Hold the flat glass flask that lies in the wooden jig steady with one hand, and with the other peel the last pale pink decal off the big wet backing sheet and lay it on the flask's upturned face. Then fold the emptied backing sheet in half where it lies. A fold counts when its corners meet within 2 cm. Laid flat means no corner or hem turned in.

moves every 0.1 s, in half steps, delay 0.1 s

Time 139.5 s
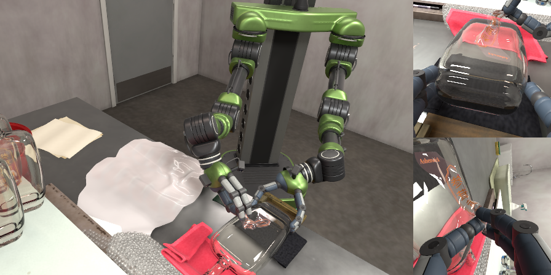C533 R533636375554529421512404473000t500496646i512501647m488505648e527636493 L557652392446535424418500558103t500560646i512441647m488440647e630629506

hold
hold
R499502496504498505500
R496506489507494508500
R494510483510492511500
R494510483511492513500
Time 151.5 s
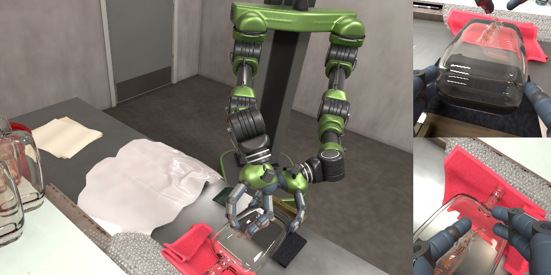C533 R533636366471567432405469509024t500479645i512520647m488520647e541625486 L557652392446535424418500558103t500560646i512441647m488440647e630629506

R502512506
R501524508
R502532508
R503526503 Lt500491501i500507501m500508501
R508516498
R511506494
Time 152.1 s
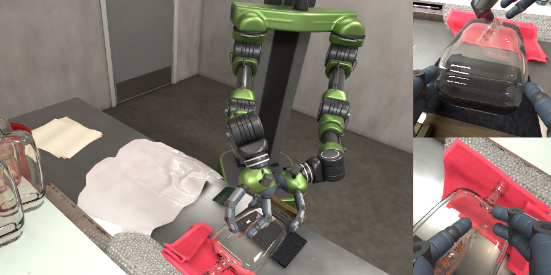C533 R533640367471567432405469509024t500479645i512520647m488520647e541628487 L557652392446535424418500558103t500560646i512441647m488440647e630629506

R515500493
R515498493
R513498496
hold
hold
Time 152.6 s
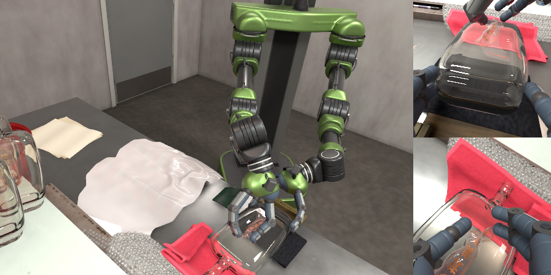C533 R535641365471567432405469509024t500479645i512520647m488520647e542626487 L557652391446535424418500558103t500560646i512441647m488440647e630629506

hold
hold
R494492508502494508500
R489488512504488513500
R486490515504488513500
R486496515
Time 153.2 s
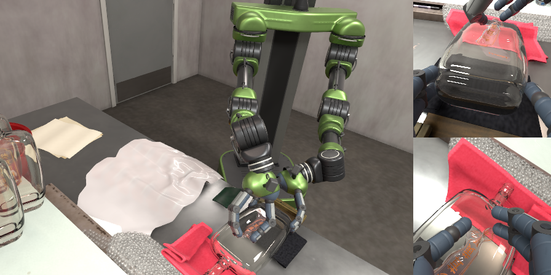C533 R535640366471567431406466506024t500479645i512520647m488520647e542626487 L557652391446535424418500558103t500560646i512441647m488440647e630629506

R492506513
R496510508
hold
hold
hold
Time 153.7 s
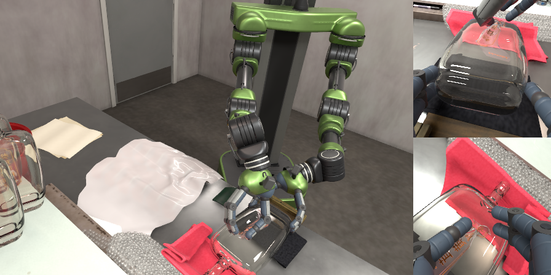C533 R533641367471566431407463503023t500479645i512520647m488520647e541627487 L557652392446535424418500558103t500560646i512441647m488440647e630629506

R504502501
R508502498
R509502495t500499501
R510502492
R512502492
R513500494t500497501
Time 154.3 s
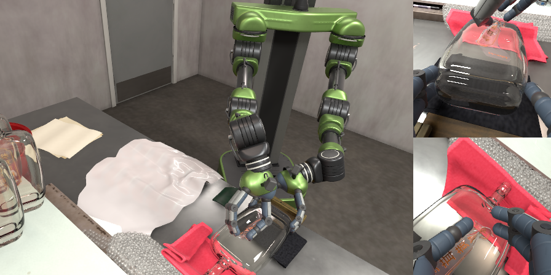C533 R534641366471567431407463503022t500481645i512520647m488520647e541626487 L557652392446535424418499558103t500560646i512441647m488440647e630629506

Rt500496501
hold
R504500501t500495501
hold
R503502501
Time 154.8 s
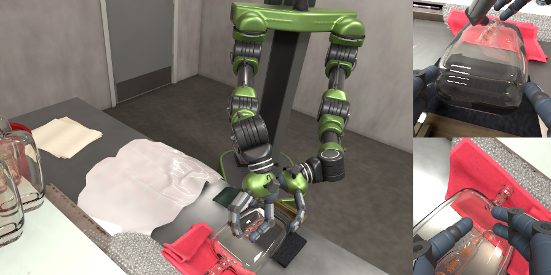C533 R535641365471567431407463503022t500480645i512520647m488520647e542624486 L557652392446535424418499558103t500560646i512441647m488440647e630629506

Rt500496501
hold
R501500502503498501500t500496501
R497490503504492507500
R491484505506488513500
R484486509t500496501
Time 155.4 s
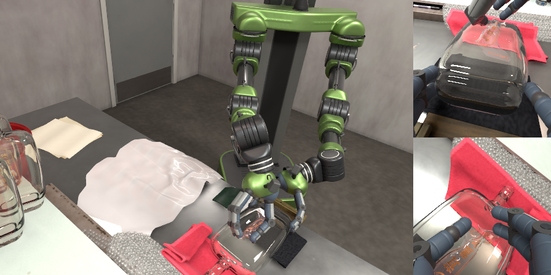C533 R535641365471567432408461501025t500478646i512520647m488520647e542623486 L557652391446535424418500558103t500560646i512441647m488440647e630629506

R480492511t500499501
R484504509t500502500
R492510507t500503499
Rt500503499
hold
